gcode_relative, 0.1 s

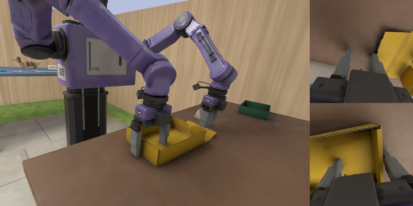R 507 -80 14, 0 -1 -100, -9 -100 1, 93. L 536 224 22, -12 4 -99, -13 -99 -3, 45. Base. Camera 772 -369 254, -65 71 -27, 72 69 10

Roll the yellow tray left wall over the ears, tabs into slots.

T1 G91 G1 X0.0 Y0.0 Z0.0 A0.0 B0.0 C0.0 S94.0
T2 G91 G1 X-1.3 Y-4.4 Z7.6 A-0.5 B-2.0 C1.0 S46.4
